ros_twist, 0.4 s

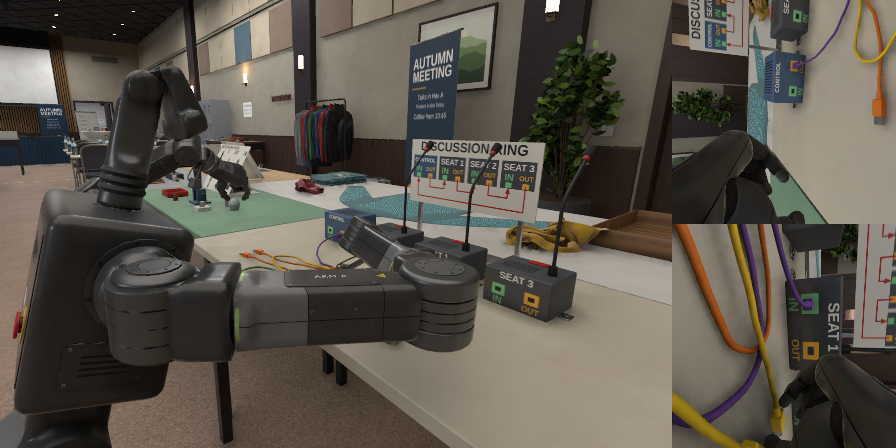R 649 -182 14, 31 -64 -70, 93 37 7, 17, tips 14 24 124, 15 70 125, 6 43 74, -10 40 66, -21 39 60. L 465 442 161, 30 60 -75, -90 45 0, 19, tips 15 -23 124, 16 -71 125, 6 -43 74, -10 -40 66, -22 -39 60. Base. Camera 15 -660 365, 58 77 -24, 80 -60 0

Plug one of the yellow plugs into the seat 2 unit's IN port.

right_twist: {linear: {x: 0.000, y: 0.001, z: -0.001}, angular: {x: 0.00, y: 0.00, z: 0.00}}
right_gripper: {position: 0.010}
right_thumb: {thumb_x: 0.000, thumb_y: 0.016, thumb_z: 0.001}
right_index: {index_x: 0.000, index_y: -0.016, index_z: 0.002}
right_middle: {middle_x: 0.000, middle_y: 0.000, middle_z: 0.000}
right_ring: {ring_x: 0.000, ring_y: 0.000, ring_z: 0.000}
right_little: {little_x: 0.000, little_y: 0.000, little_z: 0.000}
left_twist: {linear: {x: 0.000, y: 0.000, z: 0.000}, angular: {x: 0.00, y: 0.00, z: 0.00}}
left_gripper: {position: 0.019}
left_thumb: {thumb_x: 0.000, thumb_y: 0.000, thumb_z: 0.000}
left_index: {index_x: 0.000, index_y: 0.000, index_z: 0.000}
left_middle: {middle_x: 0.000, middle_y: 0.000, middle_z: 0.000}
left_ring: {ring_x: 0.000, ring_y: 0.000, ring_z: 0.000}
left_little: {little_x: 0.000, little_y: 0.000, little_z: 0.000}
cmd_vel: {linear: {x: 0.000, y: 0.000}, angular: {z: 0.000}}
